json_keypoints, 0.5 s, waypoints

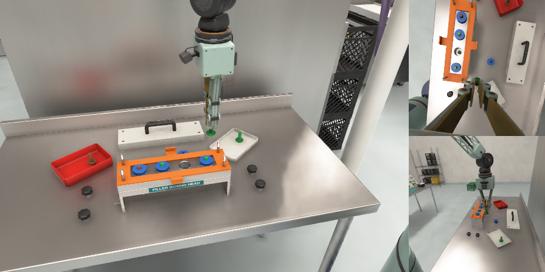R 475 -501 1034, -1 -1 -100, -1 -100 1, 10. Base. Camera 674 234 1505, -19 -80 -57, -97 23 1
{"arm": {"points": [476.8, -499.2, 1154.2, 475.1, -485.5, 1034.0, 474.9, -515.5, 1034.4]}, "base": [0.0, 0.0, 0.000]}

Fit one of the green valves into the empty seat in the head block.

{"arm": {"points": [560.2, -425.3, 1159.3, 560.1, -414.4, 1039.4, 559.9, -434.9, 1039.3]}, "base": [-0.5, 0.1, 0.000]}
